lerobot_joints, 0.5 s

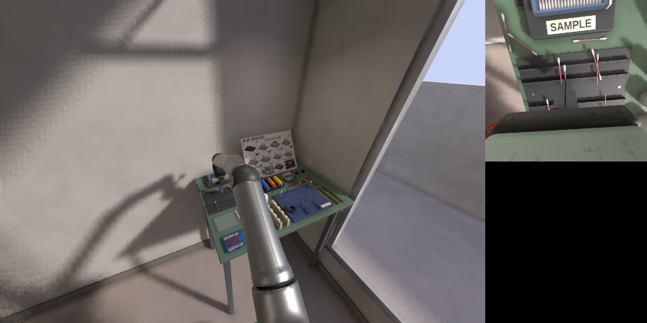R joints 11 60 11 56 -11 59 0, 746 -75 54, 11 -1 -99, -2 -100 1, 1. Torso joints 536. Base. Camera 14 113 719, 77 -35 -53, -41 -91 0
{"j1.pos": 11.4, "j2.pos": 59.7, "j3.pos": 11.5, "j4.pos": 56.5, "j5.pos": -11.4, "j6.pos": 58.7, "j7.pos": 0.5, "grip.pos": 1, "t1.pos": 535.6, "forward.pos": 0.0, "left.pos": 0.0, "turn_left.pos": 0.0}

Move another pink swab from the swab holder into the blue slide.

{"j1.pos": 16.4, "j2.pos": 40.1, "j3.pos": 12.0, "j4.pos": 96.7, "j5.pos": -11.2, "j6.pos": 32.0, "j7.pos": 0.9, "grip.pos": 0, "t1.pos": 535.6, "forward.pos": 0.0, "left.pos": 0.0, "turn_left.pos": 0.0}
